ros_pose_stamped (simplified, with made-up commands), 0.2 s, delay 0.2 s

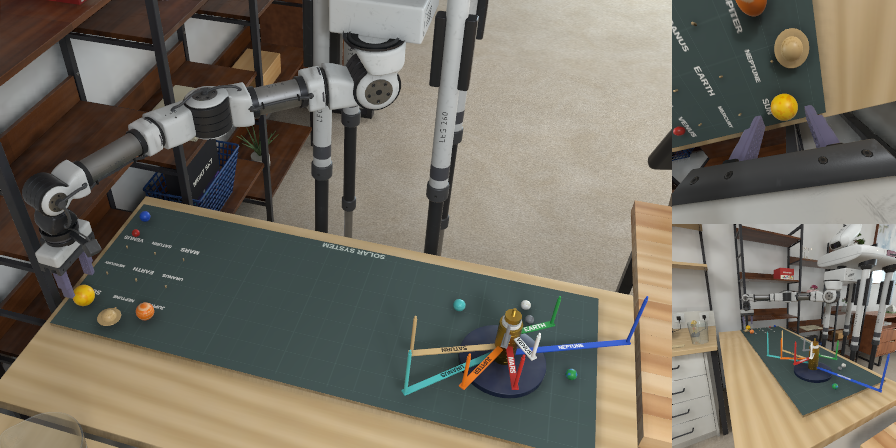R 764 -467 74, 0 0 -100, 100 -4 0, 57. Base. Camera 1542 305 1086, -72 -21 -66, -29 96 0
pose: {position: {x: 0.7638, y: -0.4672, z: 0.0742}, orientation: {x: -0.722, y: -0.692, z: 0.001, w: 0.002}}
gripper: {position: 0.0572}
base: {forward: 0.0000, left: 0.0000, turn_left: 0.000}

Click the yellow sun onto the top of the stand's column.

pose: {position: {x: 0.7641, y: -0.4672, z: 0.0547}, orientation: {x: -0.722, y: -0.692, z: 0.003, w: -0.002}}
base: {forward: 0.0000, left: 0.0001, turn_left: 0.000}
